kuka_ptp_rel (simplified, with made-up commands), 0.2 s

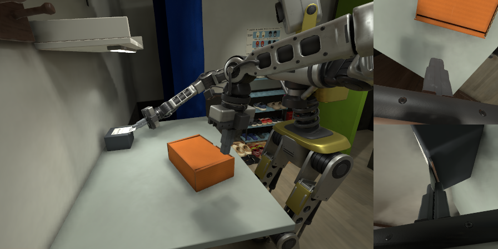R joints 66 47 -92 59 -149 -20 -32, 685 -288 84, 85 48 -21, -26 3 -97, 0. L joints 122 48 -123 116 99 -67 -14, 426 191 160, 15 -5 -99, -96 -25 -13, 0. Torso joints 425. Base. Camera 617 599 412, -20 -91 -36, -97 24 -7

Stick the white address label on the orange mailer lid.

R: PTP_REL {A1 3.90, A2 4.82, A3 -3.39, A4 8.96, A5 7.75, A6 3.68, A7 -5.81}
R: GRIP(0.0)
L: PTP_REL {A1 -0.13, A2 -0.19, A3 0.04, A4 -0.37, A5 0.17, A6 -0.03, A7 -0.22}
L: GRIP(0.5)
